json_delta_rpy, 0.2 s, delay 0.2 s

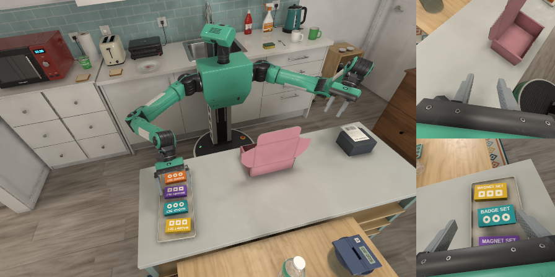R 775 -418 106, 70 1 -72, -4 -100 -5, 110. L 659 333 232, 30 -54 -79, -87 -49 0, 44. Base. Camera 1289 -339 842, -72 11 -69, 23 97 -8

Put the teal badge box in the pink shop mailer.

{"right": {"position": {"x": 0.6, "y": 0.2, "z": 0.3}, "rotation": {"roll": -0.3, "pitch": 0.1, "yaw": 0.2}}}
